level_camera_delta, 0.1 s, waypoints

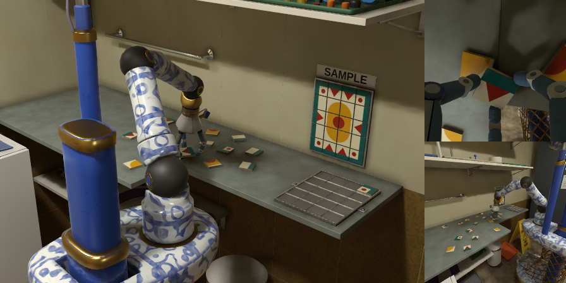R -86 798 1795, -10 98 15, 33 17 -93, 51, tips 0 -30 146, 32 18 146, -29 16 146. Base. Camera 838, 0 39 92, 100 -1 0

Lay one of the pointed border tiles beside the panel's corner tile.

R500484500490479491485t500505498i489495497m510497497 B500500500
